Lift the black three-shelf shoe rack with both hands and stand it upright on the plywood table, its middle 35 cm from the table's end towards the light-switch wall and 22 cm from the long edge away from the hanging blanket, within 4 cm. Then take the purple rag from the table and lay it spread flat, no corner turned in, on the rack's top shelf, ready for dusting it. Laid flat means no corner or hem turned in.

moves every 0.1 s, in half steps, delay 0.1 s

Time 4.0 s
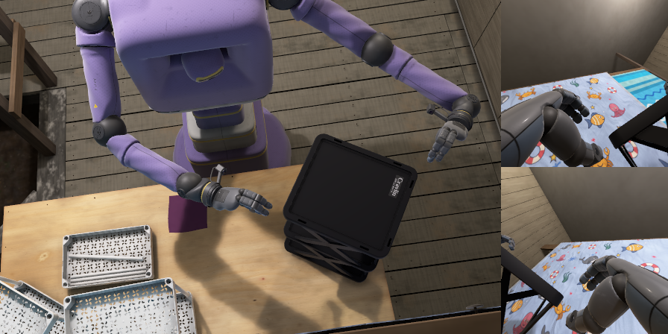C569 R487808340584537461532407481048t517508606i526572607m507572607e380814400 L594806371447526420511596524048t517491606i526428606m507428606e566810456

R517520520490498493500 L477530511482502504500e481506475
R509510513496500496500 L484518510489502504500e490498479
L488506505495502502500e497496487
R498498504 L494498504
hold
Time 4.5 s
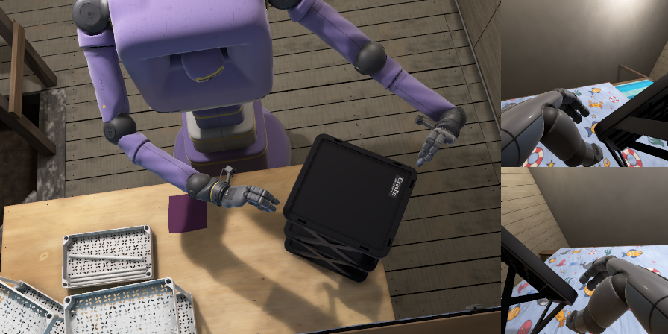C569 R491812343586531460528405487048t517508606i526572607m507572607e385819404 L590813373445514418507599511048t517491606i526428606m507428606e562813451

hold
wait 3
R496494504
hold
hold
hold
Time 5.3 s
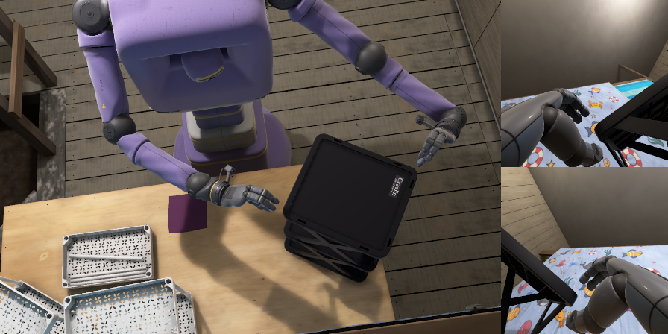C569 R491812344586531460528405487048t517508606i526572607m507572607e385819404 L590812373444514418507599512048t517491606i526428606m507428606e562813451

R504498500 L489498499
R512500499498498499500t500501500i500499500m500499500 L481498493t500498500i500501500
R522500495 L471500486500498500500t500499500m500501500
R531500491 L468500479m500501500
R537498489t500510499i500494499m500497499e553466493 L469498473t500490499i500507499m500504500
